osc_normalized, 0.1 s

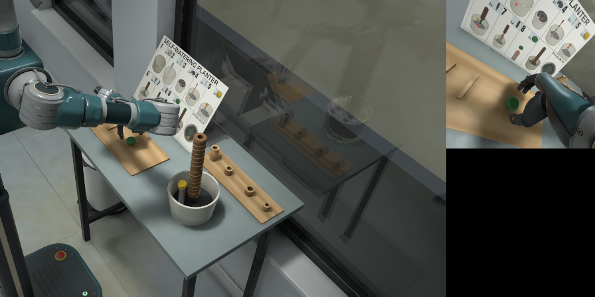R 448 55 66, -1 1 -100, 100 -9 -1, 58, tips 15 10 125, 24 83 125, 6 83 125, -10 40 66, -22 39 59. Base. Camera -267 -1147 1313, 52 52 -68, 77 -62 12

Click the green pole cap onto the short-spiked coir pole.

[0.002, 0.003, -0.005, 0.000, 0.000, 0.000, -0.21, 0.000, 0.000, 0.000, 0.000, 0.000, 0.000, 0.000, 0.000, 0.000, 0.000, 0.000, 0.000, 0.000, 0.000, 0.000, 0.000, 0.000, 0.000]
